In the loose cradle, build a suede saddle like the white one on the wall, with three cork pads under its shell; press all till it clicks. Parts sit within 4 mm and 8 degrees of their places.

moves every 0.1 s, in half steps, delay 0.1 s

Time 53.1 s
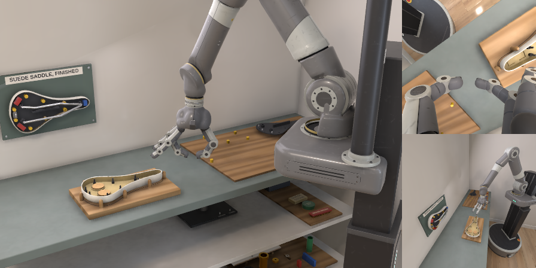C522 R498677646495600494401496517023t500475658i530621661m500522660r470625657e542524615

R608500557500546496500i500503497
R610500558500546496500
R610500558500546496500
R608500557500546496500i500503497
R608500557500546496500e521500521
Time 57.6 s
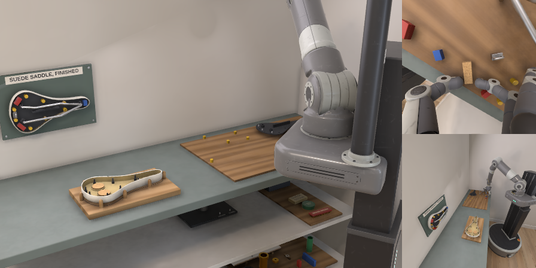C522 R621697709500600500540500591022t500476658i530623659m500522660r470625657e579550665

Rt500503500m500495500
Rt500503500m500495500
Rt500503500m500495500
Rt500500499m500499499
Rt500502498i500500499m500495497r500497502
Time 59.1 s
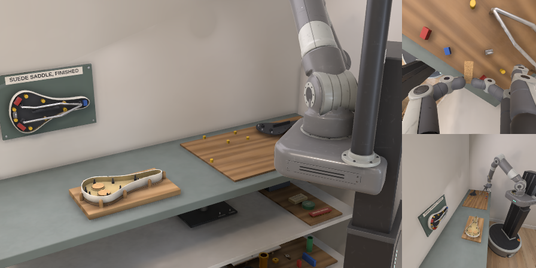C522 R621683709500600500540500591010t500481658i530604673m500514660r470605672e576542658

R500496500t500507496i500505497r500495502
hold
Rr500496502
hold
hold
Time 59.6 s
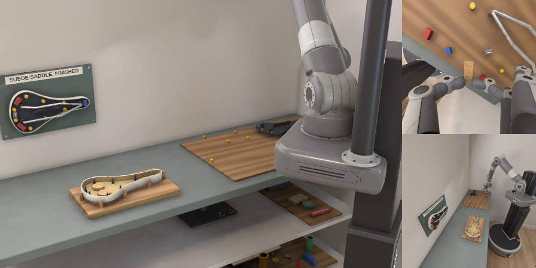C522 R621682709500600500540500591010t500481658i530607671m500514660r470597675e576541657

R493486497
R482472492501496498500
R453474478502492496500
R424486465502488496500
R399494456503484495500
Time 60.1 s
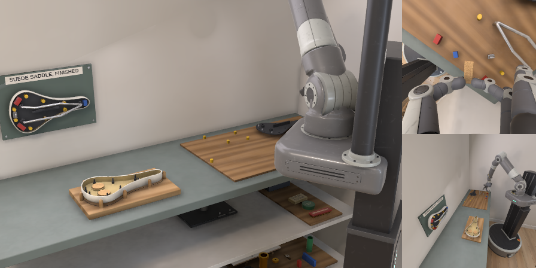C522 R611677704502600501535498594010t500481658i530608671m500514660r470596676e570535650

R388498450503480493500
R385500449503480493500
R385500449501480494500
R385500449501480494500
R385500449501482494500
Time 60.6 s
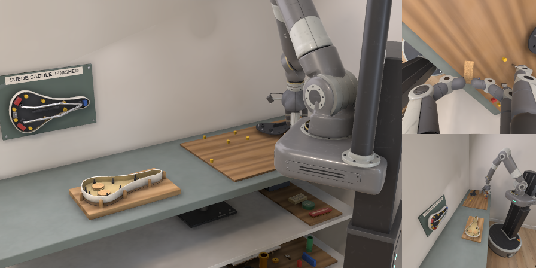C522 R579677691508600505517494598010t500481658i530608671m500514660r470596676e553527633

R385500449501482494500
R385500449501480494500e430500428
R385500449502480492500e429506425
R383500448502480492500e434508423
R383502448501480494500
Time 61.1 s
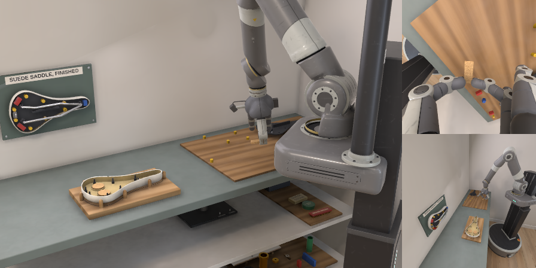C522 R551677678514599509500491600010t500481658i530608671m500514660r470596676e538527618

R385502449501480494500
R385500449499482493500
R385500449500482491500
R384500451502480492500
R385502449499480493500
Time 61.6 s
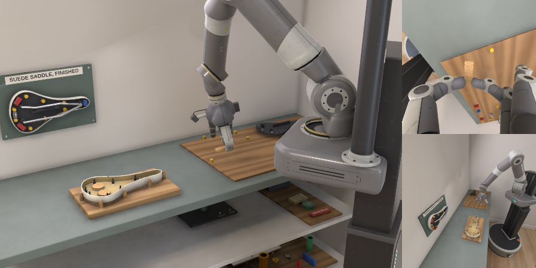C522 R519677664519597512481491598010t500481658i530608671m500514660r470596676e522532597

R387502450499482493500
R387500450500482491500
R385500449500480491500
R385500449499480493500
R387500450497482492500e466548464
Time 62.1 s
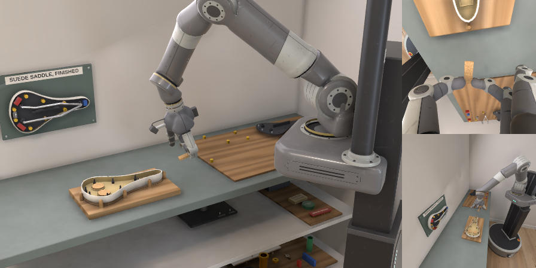C522 R487677650525595516463494593010t500481658i530608671m500514660r470596676e512542581

R388502450498482490500e463554470
R398504455499484493500
R414506462498486495500
R447512477499492497500
R474516490500496500500
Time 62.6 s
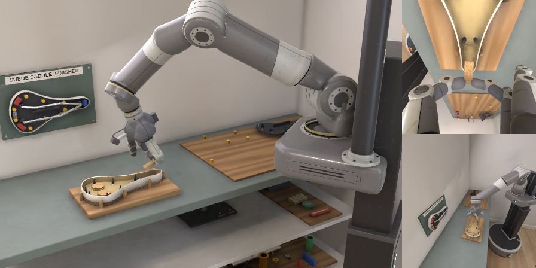C522 R459678638530593519449499586010t500481658i530608671m500514660r470596676e502557574

R491510496500498500500
R497504501
hold
hold
hold
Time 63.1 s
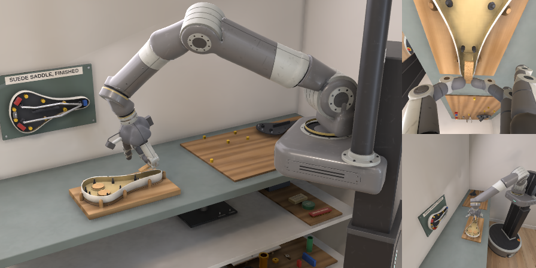C522 R457680638530593519448499586010t500481658i530608671m500514660r470596676e501559574

hold
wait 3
R503514499501500498500
R505526498
R505530498501498498500
R503526499
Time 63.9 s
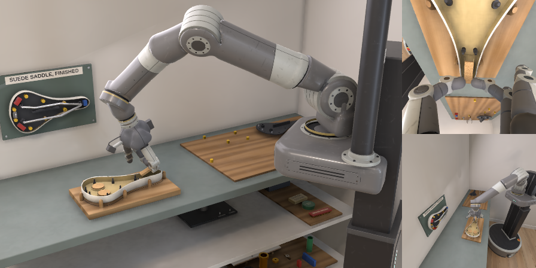C522 R458684637531593520448499585010t500481658i530608671m500514660r470596676e500562574

R498518499
R496508498
R498504499
hold
Rt500506497m500490494r500499500
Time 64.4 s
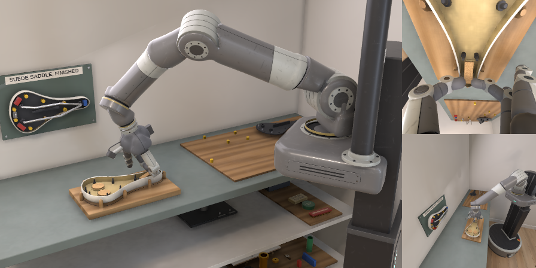C522 R458687637531593520448499585010t500481658i530608671m500514660r470596676e499564574

hold
Rt500505498m500492495
Rt500502499m500497498r500501500
R500500500t500499500m500501500
Rt500498500m500503501
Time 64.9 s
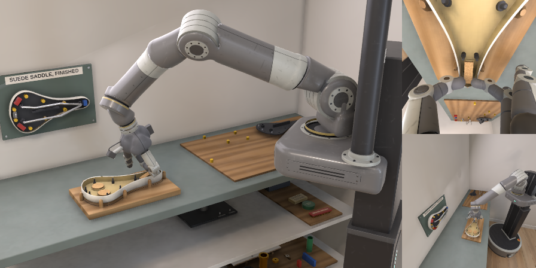C522 R458687637531593520447499585010t500481658i530608671m500514660r470596676e499564574

Rt500497500m500504500
Rt500497500m500503500
hold
Rt500498500
R500498500
R500488500
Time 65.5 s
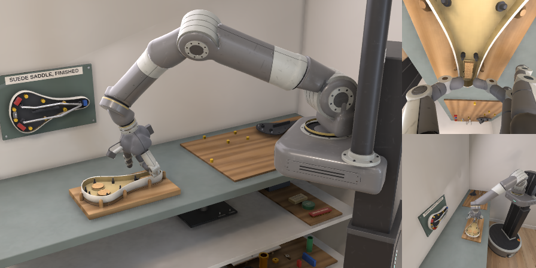C522 R458687637531593520447499585017t500477658i530608671m500518660r470596676e499564574

R500478500t500501500i500507495m500501500r500512493
R500466500t500502500r500520488
R500458500i500506495r500522486
R502464501i500506496r500516489
R502478501i500506495r500510492
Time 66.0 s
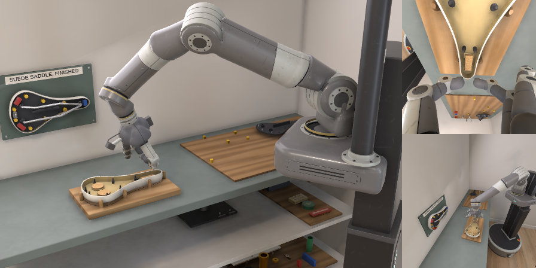C522 R458679637531593520447499585017t500479658i530612667m500519660r470617664e501559574

R500490500
Ri500505496r500502498
Ri500505496r500503497
Ri500505496r500504496
Ri500505496
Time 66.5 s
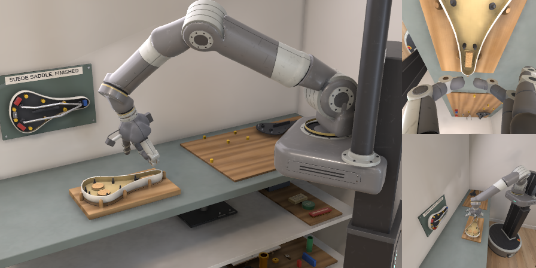C522 R458677637531593520447499585017t500479658i530618663m500519660r470622660e502557574

Ri500505496
Ri500505495r500505496
Ri500504496
Ri500504496r500502498
hold
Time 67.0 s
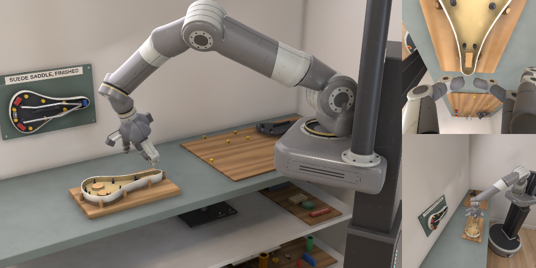C522 R458677637531593520447499585017t500479658i530621661m500519660r470625657e502558574

Ri500503497
Rt500492508i500498501m500508507r500495504
Rt500473518i500488508m500530518r500485511
Rt500446520i500483511m500548519r500474517
Rt500444511i500479511m500555509r500472516
Rt500458501i500487506
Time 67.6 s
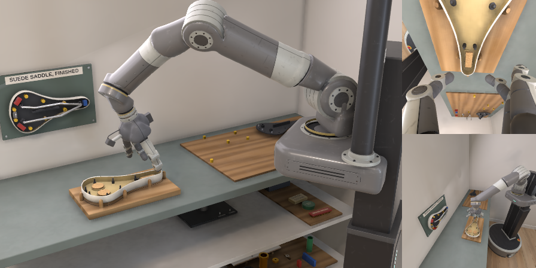C522 R458677637531593520447499585092t500443680i530601675m500558681r470605671e502558574

Rt500474495i500495501m500520497r500490505
Ri500502498m500511498
Rt500494498i500505496
R503500503t500502499i500500496m500496499r500495500
R512500512t500511500i500491497m500488500r500488500
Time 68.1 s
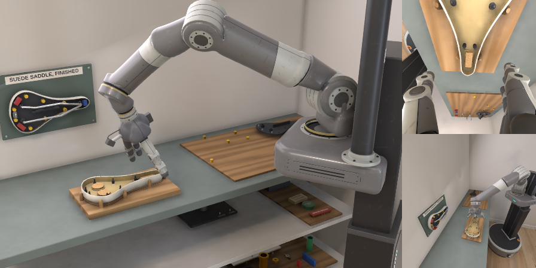C522 R458677637531593520447499585152t500409676i530587680m500588679r470589678e502557574

R527498528499502502500t500511500m500489500r500489500
R546498548498502504500t500510499i500492498m500489499r500489499
R565498565497500505500t500508499i500490499m500489499r500489499
R578500578495500506500t500507500i500489500m500489500r500489500e520466542
R584498585495500506500t500506500i500488500m500488500r500488500
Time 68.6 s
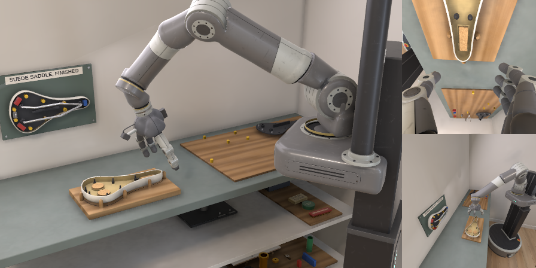C522 R470677649528594519448499585122t500424676i530572678m500570678r470571678e505552579

R587498589497500505500t500507500i500488500m500487500r500487500
R587498589497500505500t500508499i500488500m500488500r500488500
R585500588495500506500t500509499i500488500m500488500r500488500
R585500588495500506500t500509499i500488500m500488500r500488500
R587500589497500507500t500510500i500488500m500488500r500488500
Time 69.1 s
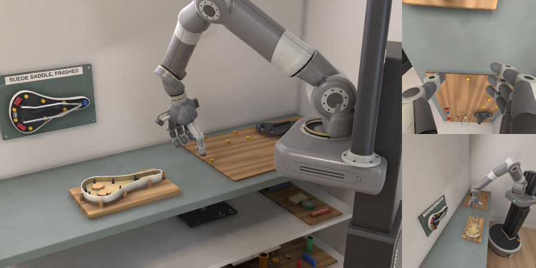C522 R496677676522597514448500585090t500436676i530551678m500549678r470550678e513543601

R588498587497500507500t500511500i500488500m500488500r500488500
R588498587497500505500t500511500i500488500m500490500r500489500
R585498588497500505500t500511500i500495500m500495500r500495500
R585500588497500507500t500512500i500495500m500497500r500496500
R588500587497500507500t500512500
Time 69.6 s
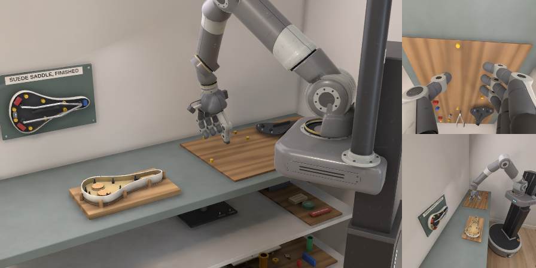C522 R520677700516598510448499585062t500451676i530538678m500537678r470538678e525540623

R589498590497500507500t500503500i500499500m500499500r500499500e544508576
R585498588495500506500t500502500i500497500m500497500r500497500e545514574
R586500586496500505500t500503500i500499500m500499500r500499500
R587500589497500505500t500505500
R587500589497502507500t500505500
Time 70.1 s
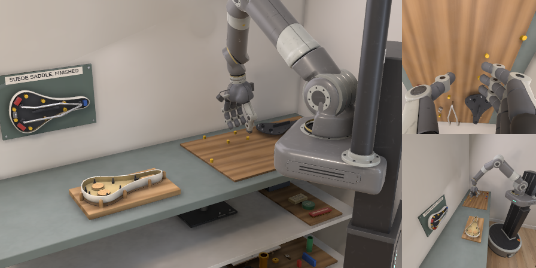C522 R541677721511599506448500585054t500457676i530535678m500535678r470535678e535543640

R588498587497502507500t500502500i500499500m500499500r500499500
R586500586497500507500t500505499i500497499m500498499r500497499
R585500588498500508500t500502500i500501500m500501500r500501500
R585500588498500508500i500501500
R586498586497500505500
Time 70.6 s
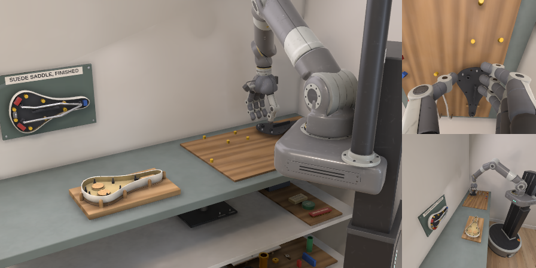C522 R568677748504600502448500585049t500462676i530535678m500535678r470535678e557555663

R577500577497500505500
R563502564499500506500
R542506542
R523506522
R508504510500500500500
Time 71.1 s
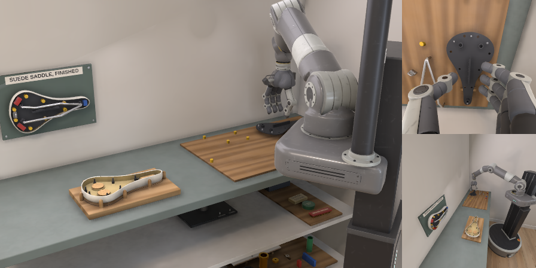C522 R583678763500600500448500585050t500462676i530535678m500535678r470536678e570568673

hold
R501500503
hold
hold
hold
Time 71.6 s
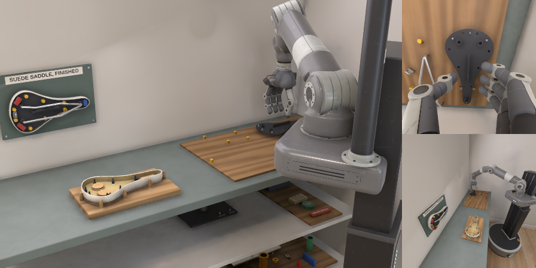C522 R583678764500600500448500585050t500462676i530535678m500535678r470536678e570569674

hold
R503512499t500508500i500492500m500492500r500492500
R504528500t500512500i500488500m500488500r500488500
R504540500500498500500t500512500i500488500m500488500r500488500
R503544499t500508500i500494500m500493500r500493500
R501534498t500503499m500498499r500499499
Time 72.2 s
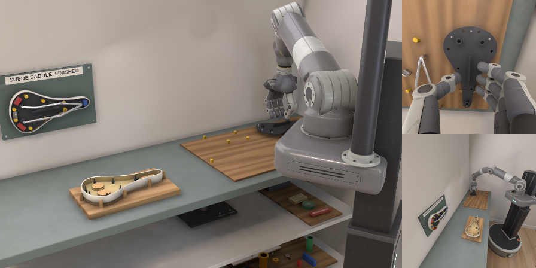C522 R584683764500600500448500585030t500472676i530525678m500525678r470525678e571572675

R500524500t500503500i500497500m500497500r500497500
R499512502t500502500i500499500m500499500r500499500
Rt500505499i500498500m500498500r500497500
Rt500501500i500500501m500501500r500500501
Rt500503500i500498500m500498500r500499500
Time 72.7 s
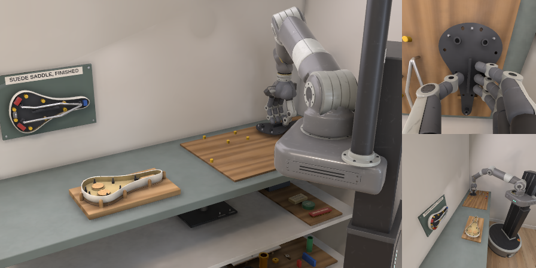C522 R584689764500600500447500585020t500478675i530521678m500522678r470522678e571576676

Rt500501501i500497500m500497500r500497500
Rt500502500i500498499m500499500r500498500
Rt500501500m500498500r500498500
Ri500499500
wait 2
Rt500504500i500495500m500496500r500495500
hold
Rt500504500i500495500m500496500r500495500
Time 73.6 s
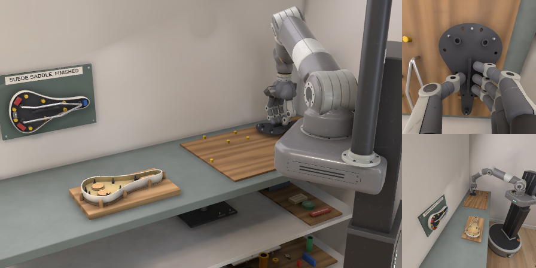C522 R584689764500600500447500585010t500482676i530515678m500516678r470516678e571576676

Rt500504500i500495500m500495500r500495500
Rt500504500i500495500r500495500
Rt500504500i500495500m500495500r500495500
Rt500499500i500500499m500495500r500499500
Rt500501499i500498499m500500499r500499499
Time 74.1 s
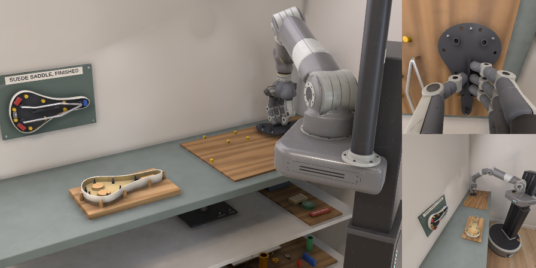C522 R584689764500600500447500585003t500484676i530511678m500510679r470511679e571576676

Rt500510496i500494498m500497498r500495498
Rt500519491i500490496m500493496r500491496
Rt500524488i500487495m500489495r500487495
hold
R501492498t500522489
R501480498
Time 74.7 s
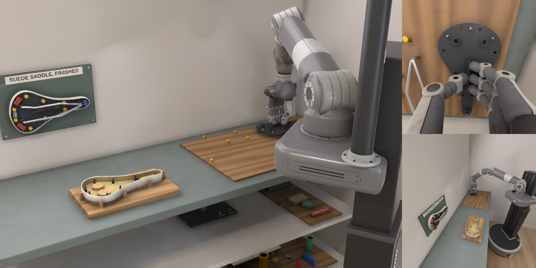C522 R584689764500600500447500585000t500487675i530510678m500510677r470510678e571576676

R500462500
R500448500
R500450500
R498464499
R500482500
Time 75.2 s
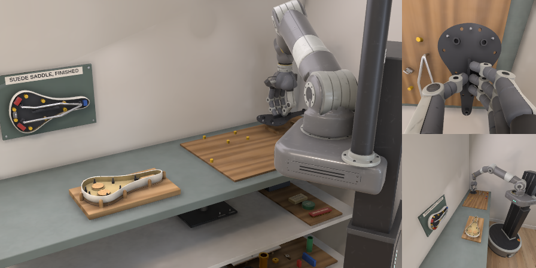C522 R584678764500600500447500585000t500487675i530510678m500510677r470510678e571569674

R500492500
hold
hold
hold
hold
R491490491e485490493
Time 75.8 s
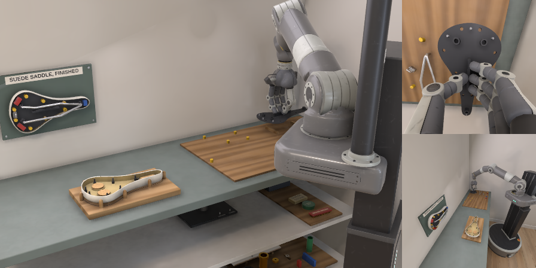C522 R584677764500600500447500585000t500487675i530510678m500510677r470510678e571569674

R479482479
R457484460
R437492440
R424496427i500487494m500490496
R416498419
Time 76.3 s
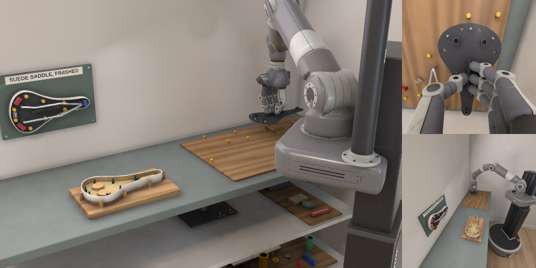C522 R573674753500600500447500585000t500487675i530510678m500510677r470510678e564560668

R413498416
R413498418498502499500
R413500418
R414500418
R414498418
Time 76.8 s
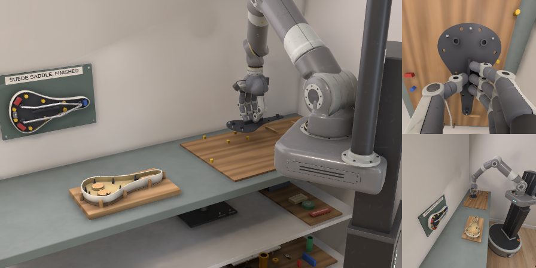C522 R546674728500600500448500585000t500487675i530509678m500510677r470510678e548544650

R414498418
R413500418e458478443
R413500418e458482443
R414498418e464482446
R414498418499502502500e465484446
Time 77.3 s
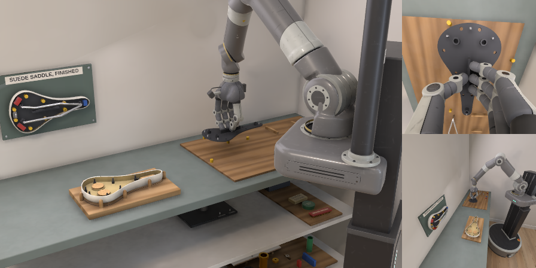C522 R525674708500600500448500585000t500487675i530509678m500510677r470510678e539539638

R414500418e468488445
R413500418
R413500418
R414498418
R415498417
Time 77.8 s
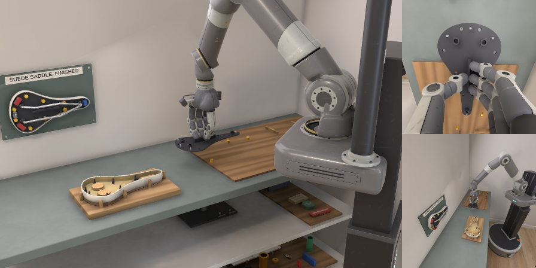C522 R501674685500600500449500586000t500487675i530509678m500510677r470510678e530535622

R414498418
R414500418
R413500418
R413500418
R414500418
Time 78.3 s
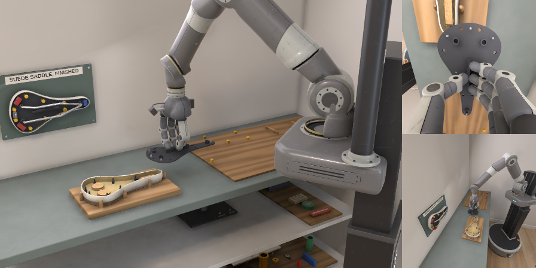C522 R476674663500600500449500586000t500487675i530509678m500510677r470510678e521536608

R416500419
R414498418497502501500e469522448
R413498418e469526448
R414500418e471528453
R415500421e474528457
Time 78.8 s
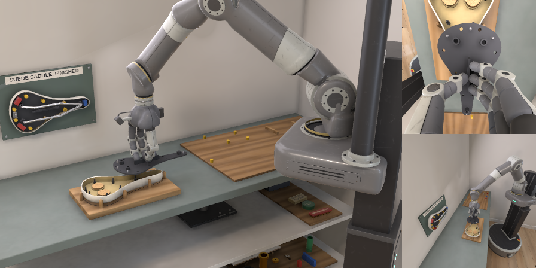C522 R450674638500600499450501586000t500487675i530509678m500510677r470510678e511543591

R418500425e474532461
R433510436e475534469
R449522452e479532479
R472524474e484524492
R491522491e491514500
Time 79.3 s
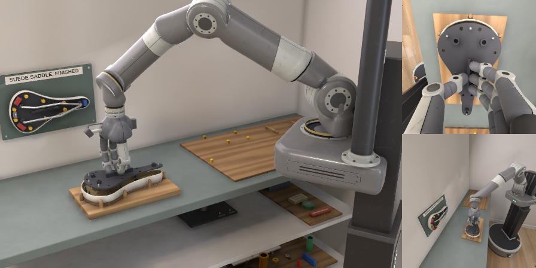C522 R434677623500600499450501586000t500487675i530509678m500510677r470510678e505551584

R498514499e497506503
Rt500521490i500486494r500487494e499502502
hold
hold
R502500501502500501500
hold
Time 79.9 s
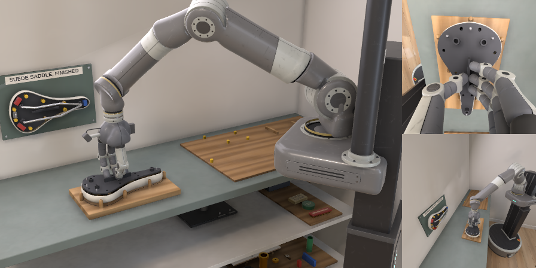C522 R433680622499600499450500586000t500486675i530509678m500510677r470510678e504553583

hold
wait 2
R500500500
R500502500501502498500
R500506500
R500510500
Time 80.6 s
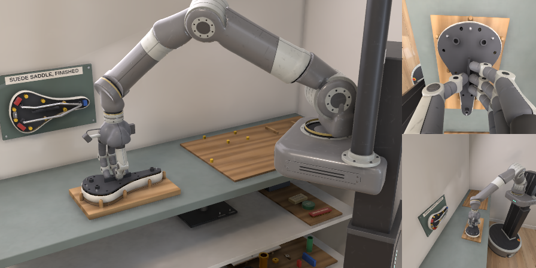C522 R433681622500600500450500587000t500486675i530509678m500510677r470510678e504554583

R499512502
R500514500
R502514501
R500508500
R500502500
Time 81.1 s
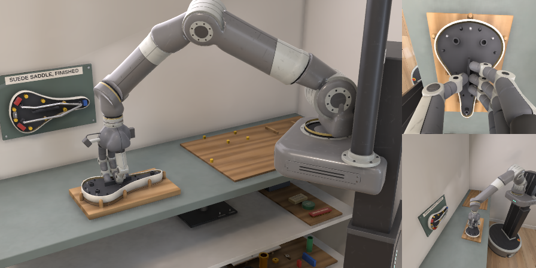C522 R433684622500600500450500587000t500486675i530509678m500510677r470510678e503556583

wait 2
R500504500t500511495i500493497m500495498r500493497
Rt500499500i500499500m500499500r500499500
Rt500499500i500501500m500502500r500501500
Rt500498500i500503500m500503500r500503500
Rt500497500i500504500m500504500r500504500
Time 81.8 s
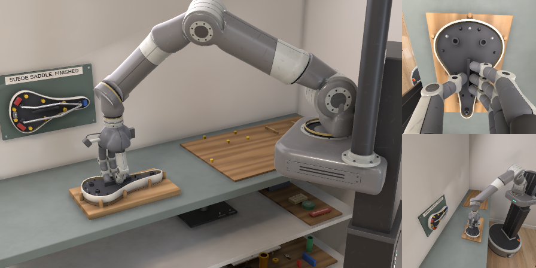C522 R433684622500600500450500587004t500484676i530511678m500512677r470512678e502556583

Rt500494500i500509500m500507500r500508500
Rt500492500
Rt500492500r500506500
Rt500493501m500502501r500504500
Rt500495501r500504500
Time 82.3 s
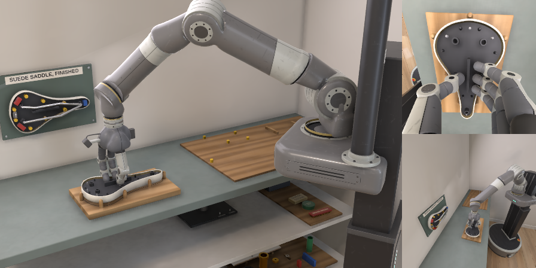C522 R433684622500600500450500587018t500477675i530519678m500518678r470518677e502556583

R500492500t500499500i500501500r500501500
R500476500t500505499i500497499m500498499r500498500
R500466500t500512496i500494498m500494498r500493499
R502466501t500517494i500491497m500492497r500491497
R502476501t500498502i500503501m500503501r500503501
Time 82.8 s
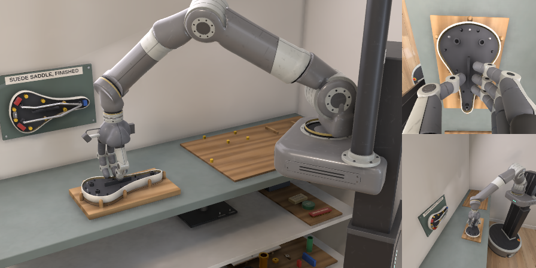C522 R433678622500600500450500587004t500486672i530514676m500514676r470514676e504553583

R500488500
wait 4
Rt500499500
hold
hold
Rt500496501i500506502m500504501r500506502
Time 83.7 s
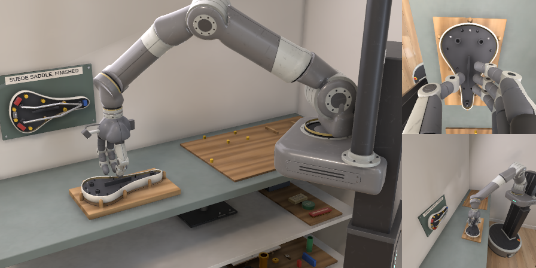C522 R433677622500600500450500587017t500479676i530519678m500519678r470519678e505552583

R500498500t500481506i500522505m500521506r500522505
Rt500459507i500570499m500542505r500570499
Rt500442501i500582488m500559499r500581488
Rt500449496i500567480m500548495r500567480
Rt500468494m500530494
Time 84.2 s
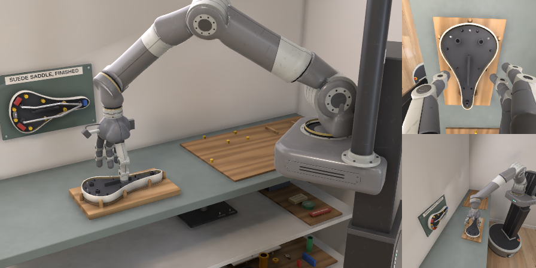C522 R433677622500600500450500587114t500433683i530594676m500571683r470593676e505552583

Rt500482494i500516489r500516489
Rt500490496i500512491r500513490
Rt500494497i500509493
R506500505t500506499i500506495m500492500
R519500516t500511500m500489500
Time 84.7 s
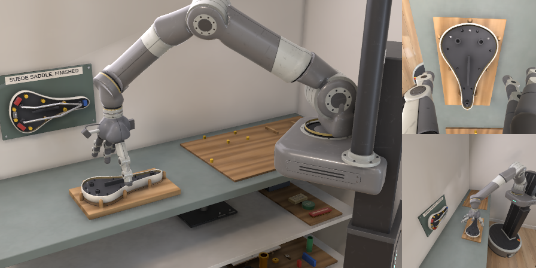C522 R433677622500600500450500587152t500408676i530623659m500589678r470624658e505552583

R540500532500504500500t500511499m500490499
R561500548500508500500t500509499m500490499
R577498562498508499500t500507499m500489499
R589498570498508499500t500507500m500488500
R593500574500510500500t500507500m500488500
